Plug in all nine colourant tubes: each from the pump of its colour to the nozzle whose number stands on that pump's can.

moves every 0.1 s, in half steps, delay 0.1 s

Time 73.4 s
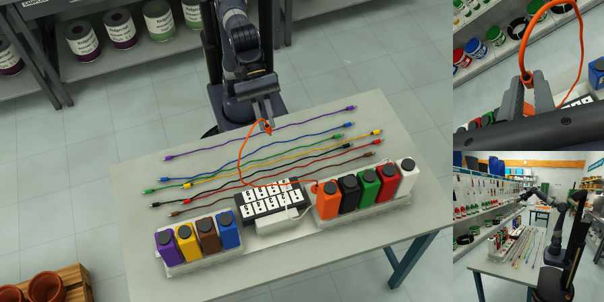C557 R496737414522553418402514483015e477741538

R439466428471486516500
R464492428477488513500
R499530431487494507500
R528562431494498503500
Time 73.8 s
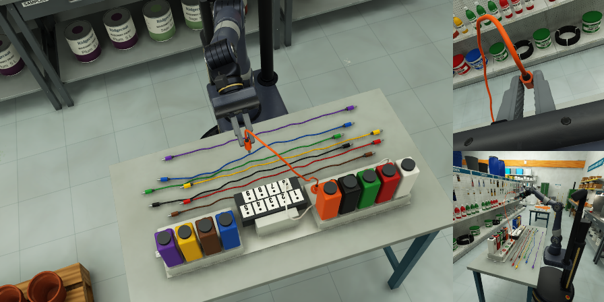C557 R489735399525542413404501473015e476742528

R545582433
R547590439502500501500
R537600452512500502500
R524608468522498505500
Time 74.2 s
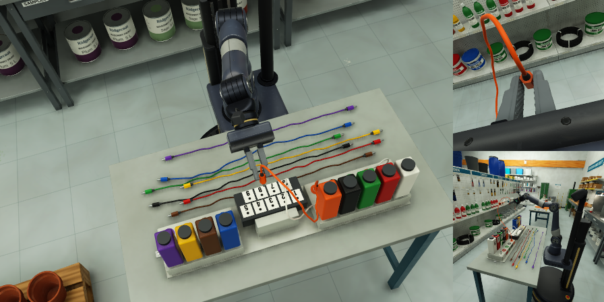C557 R497752386524543413404500473015e478744521

R512620486532500508500
R501626503540500510500
R493624517542500511500
R488614527537500511500
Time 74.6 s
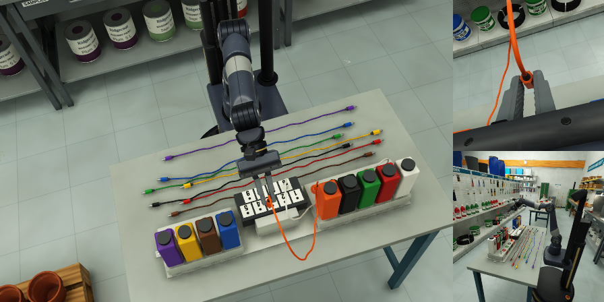C557 R499782384520568429404500473015e479747509

R478588549525500509500
R467562573512500504500
R457536597500500500500
R453526609493500496500
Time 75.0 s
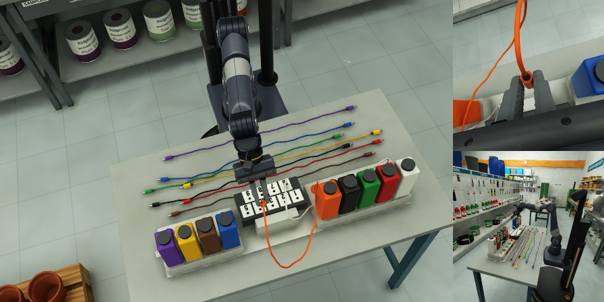C557 R494796396518576437404500473015e479746514

R455528605490500497500
R460542592492500498500
R471564566
R484582542498500499500
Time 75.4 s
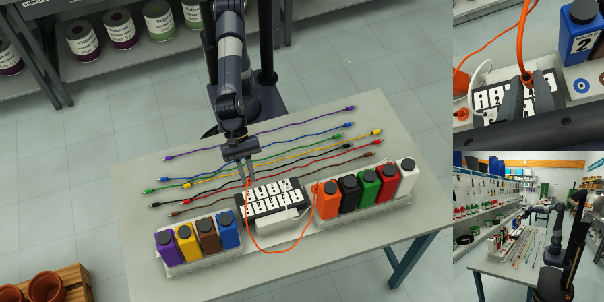C557 R485804417519571432404500473015e476741536

R494584515
R498572499
R500550491
R503528490
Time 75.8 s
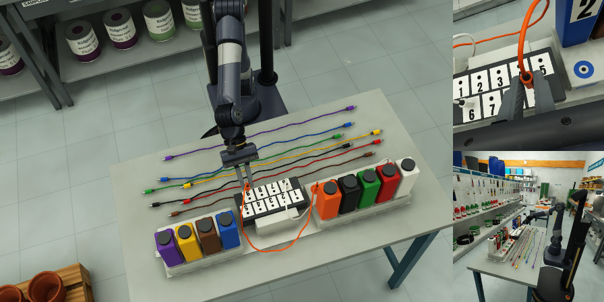C557 R483822419519571432404500473015e476742533

R503512495
hold
hold
hold
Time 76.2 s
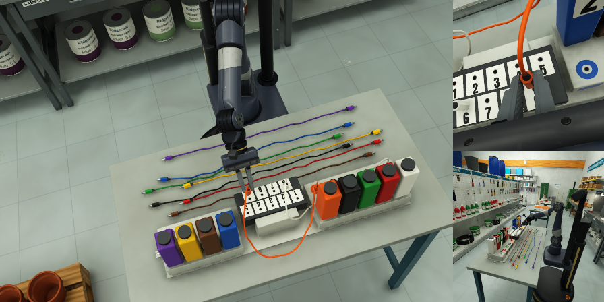C557 R484824418519571432404500473015e476742532

hold
hold
R500498500
hold
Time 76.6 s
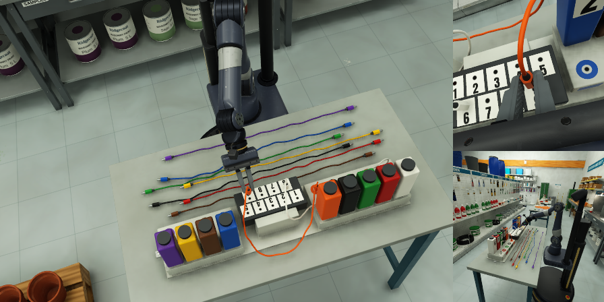C557 R484824418519571432404500473015e476742532

R500498500
hold
hold
hold
